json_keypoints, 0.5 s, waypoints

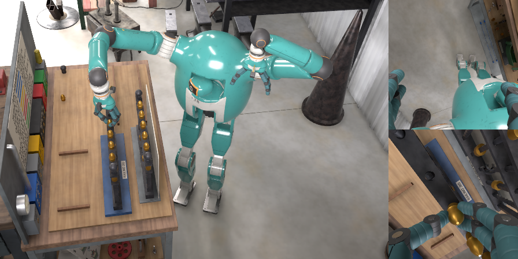R 525 -313 1133, 0 9 -100, 6 99 9, 7, tips 0 -12 142, 12 14 145, -12 11 144. L 274 209 1275, 0 0 -100, 0 -100 0, 126, tips 0 75 145, 12 -74 147, -12 -74 147. Base. Camera 1637 293 2446, -66 -15 -73, -28 96 6
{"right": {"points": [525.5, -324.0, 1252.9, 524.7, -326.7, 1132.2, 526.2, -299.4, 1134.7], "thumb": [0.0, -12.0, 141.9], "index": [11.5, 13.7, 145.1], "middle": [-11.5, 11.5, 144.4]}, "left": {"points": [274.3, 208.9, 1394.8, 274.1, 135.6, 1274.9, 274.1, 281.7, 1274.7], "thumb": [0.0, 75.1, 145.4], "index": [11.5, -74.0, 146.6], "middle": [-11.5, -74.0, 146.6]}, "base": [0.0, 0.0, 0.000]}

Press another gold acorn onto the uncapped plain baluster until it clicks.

{"right": {"points": [527.7, -325.5, 1258.7, 525.5, -324.8, 1138.3, 526.6, -304.9, 1140.1], "thumb": [0.0, 23.4, 116.5], "index": [11.5, -19.7, 127.1], "middle": [-11.5, -18.3, 127.7]}, "left": {"points": [276.0, 207.8, 1395.4, 275.9, 134.6, 1275.5, 275.9, 280.7, 1275.4]}, "base": [0.2, 0.1, 0.000]}
